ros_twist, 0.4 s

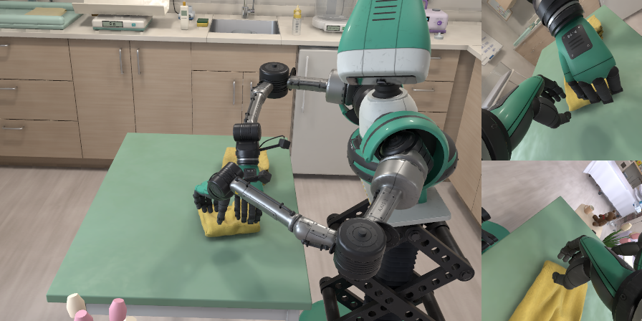R 407 97 63, 4 -14 -99, -13 98 -14, 32, tips 15 23 124, 21 70 125, 4 71 125, -13 71 122, -28 73 109. L 502 148 92, 4 -14 -99, -34 93 -15, 32, tips 15 -23 125, 21 -70 126, 4 -70 126, -12 -71 122, -28 -73 109. Base. Camera 439 1315 850, 0 -89 -46, -100 -2 3

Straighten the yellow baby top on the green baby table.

right_twist: {linear: {x: 0.000, y: -0.001, z: -0.014}, angular: {x: -0.07, y: -0.02, z: 0.01}}
right_gripper: {position: 0.032}
right_thumb: {thumb_x: 0.000, thumb_y: 0.000, thumb_z: 0.000}
right_index: {index_x: 0.000, index_y: 0.000, index_z: 0.000}
right_middle: {middle_x: 0.000, middle_y: 0.000, middle_z: 0.000}
right_ring: {ring_x: 0.000, ring_y: 0.000, ring_z: 0.000}
right_little: {little_x: 0.000, little_y: 0.000, little_z: 0.000}
left_twist: {linear: {x: 0.008, y: -0.051, z: -0.079}, angular: {x: -0.06, y: -0.03, z: -0.14}}
left_gripper: {position: 0.032}
left_thumb: {thumb_x: 0.000, thumb_y: 0.000, thumb_z: 0.000}
left_index: {index_x: 0.000, index_y: 0.000, index_z: 0.000}
left_middle: {middle_x: 0.000, middle_y: 0.000, middle_z: 0.000}
left_ring: {ring_x: 0.000, ring_y: 0.000, ring_z: 0.000}
left_little: {little_x: 0.000, little_y: 0.000, little_z: 0.000}
cmd_vel: {linear: {x: 0.000, y: 0.000}, angular: {z: 0.000}}
